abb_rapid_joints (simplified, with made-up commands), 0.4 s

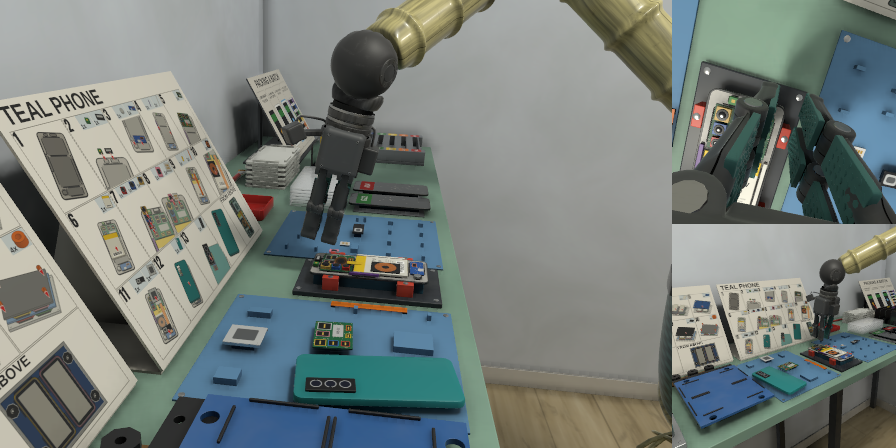R joints 134 4 59 100 -57 -57 57, 662 200 69, 19 7 -98, 36 -93 1, 20. Torso joints 442. Camera 309 859 338, 42 -84 -34, -89 -46 4
MoveAbsJ [133.8,4.4,59.2,100.0,-57.4,-57.3,56.9], v10, fine, tool0;
g_MoveTo 20.2;
Set_torso [441.9];

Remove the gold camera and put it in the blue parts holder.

MoveAbsJ [133.2,-0.3,60.5,97.3,-56.6,-56.9,59.3], v150, fine, tool0;
